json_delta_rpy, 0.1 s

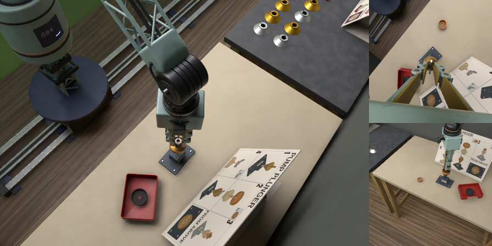R 955 -101 1020, 0 0 -100, 81 59 0, 22. Camera 1167 -403 1896, -24 37 -90, 78 62 5

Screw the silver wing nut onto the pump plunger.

{"arm": {"position": {"x": 0.1, "y": 0.3, "z": 0.0}, "grip": 0.17}}
